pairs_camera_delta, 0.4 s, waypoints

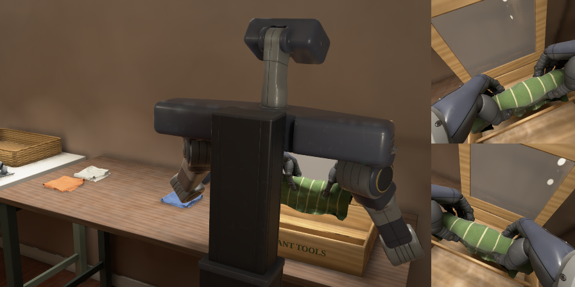R 372 158 1488, -37 85 36, 45 -17 88, 25, tips 14 21 125, 21 63 126, 4 60 126, -13 56 122, -27 57 109. L 275 144 1535, 29 96 3, -45 17 -87, 30, tips 15 -23 125, 21 -68 125, 4 -68 125, -12 -65 122, -28 -64 110. Base. Camera 1538, 2 -97 -25

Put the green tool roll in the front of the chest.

R: position x=+0 y=+86 z=+24 rotation rx=+9.1 ry=+1.9 rz=-4.5 grip=-15 thumb thumb_x=+1 thumb_y=+5 thumb_z=-1 index index_x=+0 index_y=-2 index_z=+0 middle middle_x=+0 middle_y=+0 middle_z=-1 ring ring_x=+0 ring_y=-2 ring_z=-1 little little_x=+0 little_y=+1 little_z=+0 | L: position x=-2 y=+86 z=+25 rotation rx=+9.0 ry=+1.5 rz=-4.8 grip=-4 thumb thumb_x=+0 thumb_y=-3 thumb_z=-1 index index_x=+0 index_y=+0 index_z=+0 middle middle_x=+0 middle_y=+0 middle_z=+0 ring ring_x=+0 ring_y=+1 ring_z=+0 little little_x=+0 little_y=+0 little_z=+0 | base forward=+0 left=+0 turn_left=+0.0
